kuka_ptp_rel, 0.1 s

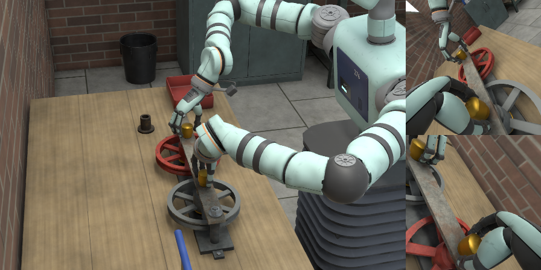R joints 88 61 -78 117 76 -74 87, 516 -107 115, 0 -1 -100, 94 33 -1, 36, tips 12 15 105, 19 63 106, 3 63 105. L joints 79 60 -66 97 123 -66 -14, 517 113 114, -1 1 -100, -18 98 1, 37, tips 13 -15 105, 19 -64 106, 3 -64 106. Torso joints 217. Base. Camera 767 1247 970, -18 -83 -53, -98 21 0

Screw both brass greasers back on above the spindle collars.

R: PTP_REL {A1 -0.76, A2 0.58, A3 0.80, A4 -3.21, A5 8.72, A6 5.76, A7 -20.58}
R: GRIP(35.4)
L: PTP_REL {A1 1.99, A2 1.55, A3 -3.04, A4 4.60, A5 -12.01, A6 2.41, A7 19.40}
L: GRIP(36.5)
